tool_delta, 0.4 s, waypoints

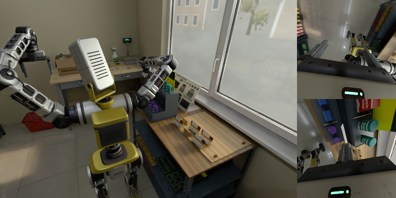R 38 516 1246, 37 92 15, 84 -40 36, 0. L -614 291 844, 0 100 0, 91 0 42, 110. Base. Camera 874, 0 48 88, 100 0 0

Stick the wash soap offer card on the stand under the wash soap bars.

R624478591477501501501 L500501500500500500500 B500500500
